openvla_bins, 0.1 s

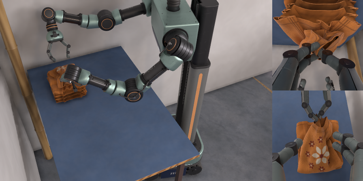R -411 -183 1647, 27 96 11, -91 29 -31, 59, tips 0 -39 145, 12 38 147, -12 38 147. L -366 -64 1626, -30 7 95, -91 28 -31, 0, tips 0 5 145, 12 -3 147, -12 -3 147. Base. Camera 1201, 0 -73 -68

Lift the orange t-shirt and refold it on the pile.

128 128 128 128 128 128 121 128 128 128 128 128 128 128 128 128 127 131 127 128 128 128 0 128 128 128 128 128 128 128 128 128 128 128 128
